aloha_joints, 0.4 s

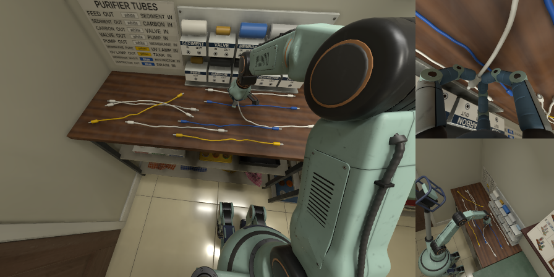R joints -13 25 91 -1 36 -95, 569 136 44, 28 9 -96, -31 95 0, 8, tips 0 -25 131, 5 -1 132, -5 -1 132. Torso joints 173. Base. Head 6 60. Camera 45 217 565, 49 5 -87, 10 -100 0
[-0.219, 0.436, 1.590, -0.017, 0.631, -1.666, 0.05, 0.000, -0.025, 0.131, 0.005, -0.001, 0.132, -0.005, -0.001, 0.132, 0.173, 0.000, 0.000, 0.000, 0.098, 1.052]

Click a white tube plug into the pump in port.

[-0.203, 0.576, 1.342, -0.066, 0.715, -1.521, 0.13, 0.000, -0.013, 0.125, -0.017, -0.010, 0.111, 0.018, -0.010, 0.110, 0.173, 0.000, 0.000, 0.000, 0.098, 1.050]
